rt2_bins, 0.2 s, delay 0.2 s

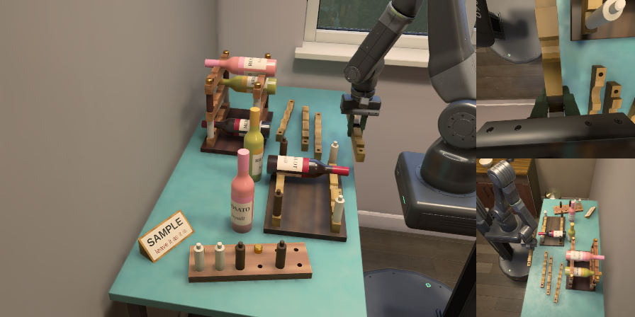R 295 -205 103, 0 0 -100, 100 7 0, 22. Base. Camera 452 985 757, 15 -82 -55, -98 -19 1

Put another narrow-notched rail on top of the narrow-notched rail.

0 132 162 141 128 128 128 255 128 128 128
